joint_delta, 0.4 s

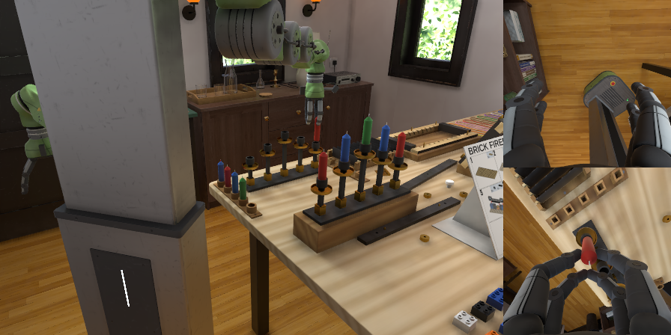R joints 4 77 -4 14 145 107 -55, 711 -249 207, -3 -1 -100, -96 -29 3, 15, tips 18 -13 146, 18 18 146, -18 5 146, -18 -5 146. L joints 80 -43 62 94 60 -148 114, 129 464 128, 0 0 -100, 70 -71 0, 126, tips 18 74 147, 18 -74 147, -18 -74 147, -18 74 147. Torso joints 741. Base. Camera -651 -423 599, 88 27 -40, 29 -96 -2

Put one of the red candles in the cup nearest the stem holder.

R499527444526505490507485t500519491i500473487m500471482r500528482 L499501499500499501500500 B500500500
